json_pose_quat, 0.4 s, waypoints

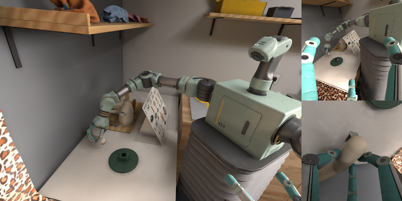R 577 -475 74, 38 17 -91, 72 56 41, 33, tips 0 -36 146, 15 12 143, -14 11 143. L 353 214 405, -28 -96 -7, -90 23 37, 142, tips 0 82 147, 71 -41 147, -71 -41 147. Base. Camera 670 281 731, -45 -76 -47, -88 47 8
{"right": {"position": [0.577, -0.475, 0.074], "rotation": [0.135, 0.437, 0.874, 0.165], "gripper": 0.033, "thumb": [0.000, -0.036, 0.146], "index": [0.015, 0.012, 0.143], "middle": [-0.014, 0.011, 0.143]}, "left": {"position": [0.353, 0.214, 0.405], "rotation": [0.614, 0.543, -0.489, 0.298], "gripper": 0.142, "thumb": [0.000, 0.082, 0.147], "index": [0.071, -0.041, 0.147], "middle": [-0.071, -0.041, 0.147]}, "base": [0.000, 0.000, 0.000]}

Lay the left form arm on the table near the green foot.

{"right": {"position": [0.582, -0.472, 0.039], "rotation": [0.137, 0.437, 0.873, 0.166], "gripper": 0.018, "thumb": [0.000, -0.009, 0.135], "index": [0.014, -0.007, 0.137], "middle": [-0.018, -0.004, 0.140]}}
